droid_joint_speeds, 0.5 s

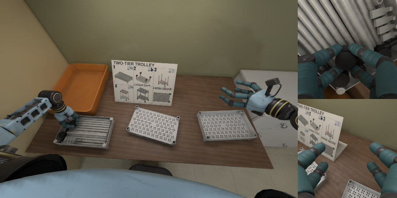R joints -21 38 27 129 79 -56 59, 471 -287 364, 75 52 -41, 57 -82 0, 69, tips 19 -43 131, 19 43 131, -19 43 131, -19 -43 131. L joints -3 62 -14 80 65 -80 -32, 330 506 76, -18 -3 -98, -86 48 15, 8, tips 20 9 129, 19 -15 130, -19 -12 130, -19 9 129. Torso joints 800. Base. Head 8 56. Camera 122 11 748, 55 8 -83, 14 -99 0

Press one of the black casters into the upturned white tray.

[0.00, 0.00, 0.00, 0.00, 0.00, 0.00, 0.00, 0.38, 0.000, 0.000, 0.000, 0.000, 0.000, 0.000, 0.000, 0.000, 0.000, 0.000, 0.000, 0.000, -0.13, 0.16, 0.14, 0.19, 0.13, -0.07, 0.08, 1.00, 0.000, -0.008, -0.007, 0.000, 0.012, -0.013, 0.000, 0.010, -0.013, 0.000, -0.010, -0.010, 0.000, 0.000, 0.000, 0.000, 0.00, 0.00]
